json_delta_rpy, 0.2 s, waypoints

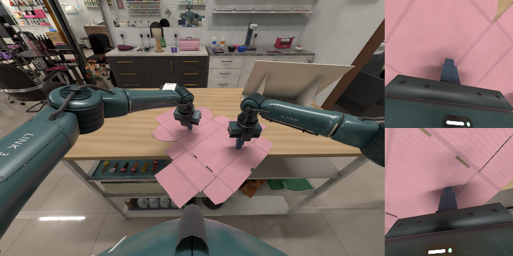R 502 -197 855, 2 -1 -100, -1 -100 0, 0. L 624 10 858, 31 -11 -94, -36 -93 -1, 0. Base. Head 0 41. Camera 112 0 1298, 75 0 -66, 0 -100 0

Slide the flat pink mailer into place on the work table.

{"right": {"position": {"x": -1.5, "y": 0.5, "z": -4.0}, "rotation": {"roll": 0.0, "pitch": 0.6, "yaw": 0.2}}, "left": {"position": {"x": 18.9, "y": -20.0, "z": -2.6}, "rotation": {"roll": -2.5, "pitch": -6.6, "yaw": -1.3}}, "base": {"forward": 0.1, "left": -0.1, "turn_left": 0.0}, "head": {"pan": -0.1, "tilt": 0.0}}
